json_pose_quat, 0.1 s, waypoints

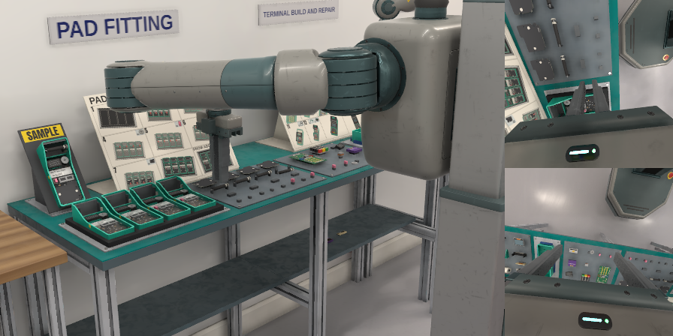R 438 -414 214, 0 0 -100, 0 100 0, 128. L 559 119 67, 0 0 -100, -100 2 0, 17. Base. Camera -617 1140 572, 69 -66 -30, -70 -72 -1
{"right": {"position": [0.438, -0.414, 0.214], "rotation": [0.001, 0.000, -1.000, 0.000], "gripper": 0.128}, "left": {"position": [0.559, 0.119, 0.067], "rotation": [0.002, -0.698, 0.716, 0.001], "gripper": 0.017}, "base": [0.000, 0.000, 0.000]}

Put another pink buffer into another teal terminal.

{"right": {"position": [0.438, -0.415, 0.214], "rotation": [0.000, 0.000, -1.000, -0.001]}, "left": {"position": [0.551, 0.075, 0.067], "rotation": [-0.001, -0.701, 0.713, 0.001], "gripper": 0.018}, "base": [0.000, 0.000, -0.001]}
